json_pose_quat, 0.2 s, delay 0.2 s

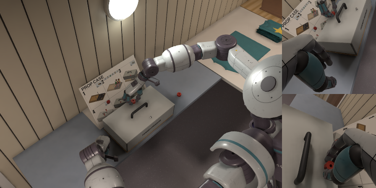R 769 138 932, -1 0 -100, 33 94 0, 19, tips 20 37 153, 30 75 154, 6 77 154. L 591 493 969, 1 0 -100, -71 70 -1, 34, tips 21 -31 154, 30 -85 155, 6 -86 155. Base. Camera -3 802 2230, 46 -44 -77, -68 -73 0
{"right": {"position": [0.769, 0.138, 0.932], "rotation": [0.003, -0.167, -0.986, -0.001], "gripper": 0.019, "thumb": [0.020, 0.037, 0.153], "index": [0.030, 0.075, 0.154], "middle": [0.006, 0.077, 0.154]}, "left": {"position": [0.591, 0.493, 0.969], "rotation": [0.003, -0.385, 0.923, -0.003], "gripper": 0.034, "thumb": [0.021, -0.031, 0.154], "index": [0.030, -0.085, 0.155], "middle": [0.006, -0.086, 0.155]}, "base": [0.000, 0.000, 0.000]}

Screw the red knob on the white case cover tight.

{"right": {"position": [0.768, 0.141, 0.933], "rotation": [0.005, -0.385, -0.923, -0.004], "gripper": 0.004, "thumb": [0.024, 0.059, 0.146], "index": [0.029, 0.064, 0.150], "middle": [0.006, 0.069, 0.151]}, "left": {"position": [0.591, 0.493, 0.970], "rotation": [0.004, -0.385, 0.923, -0.002], "middle": [0.006, -0.085, 0.155]}}
